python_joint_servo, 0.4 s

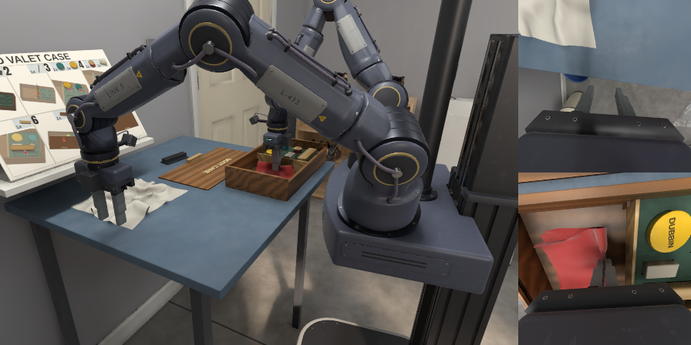R joints 2 33 1 124 -44 30 48, 368 -203 40, 0 1 -100, -16 -99 -1, 3. L joints 11 51 6 67 -28 62 -90, 595 294 83, 0 0 -100, -99 11 0, 40. Torso joints 538. Base. Camera 106 796 451, 28 -88 -39, -95 -31 1
right.servo_j([0.026, 0.576, 0.011, 2.166, -0.761, 0.519, 0.832])
right.gripper.move(0.003)
left.servo_j([0.191, 0.889, 0.100, 1.171, -0.484, 1.085, -1.578])
left.gripper.move(0.040)
torso.move(0.538)
base.move(0.000, 0.000, 0.000)

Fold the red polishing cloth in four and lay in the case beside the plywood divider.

right.servo_j([0.032, 0.590, -0.007, 2.169, -0.780, 0.495, 0.836])
right.gripper.move(0.004)
